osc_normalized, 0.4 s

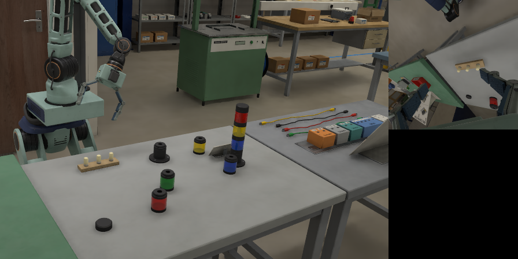R 349 -4 178, 26 -54 -80, 31 83 -47, 138. Camera 1756 -725 787, -70 61 -39, 63 78 8

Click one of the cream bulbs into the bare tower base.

[0.061, -0.028, -0.128, 0.173, -0.378, -0.640, -1.00]
